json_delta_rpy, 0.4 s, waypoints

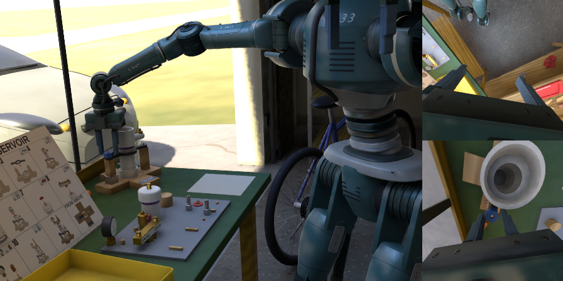R 467 -601 128, 0 0 -100, -79 62 0, 36. L 300 292 483, 0 0 -100, 0 100 0, 110. Base. Camera 932 961 579, -45 -85 -26, -88 48 -6

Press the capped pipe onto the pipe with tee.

{"right": {"position": {"x": 0.5, "y": 16.6, "z": 44.1}, "rotation": {"roll": 0.3, "pitch": 0.1, "yaw": -0.2}, "grip": 0.41}, "left": {"position": {"x": -0.2, "y": 0.1, "z": 0.0}}, "base": {"forward": -0.3, "left": 0.0, "turn_left": 0.0}}
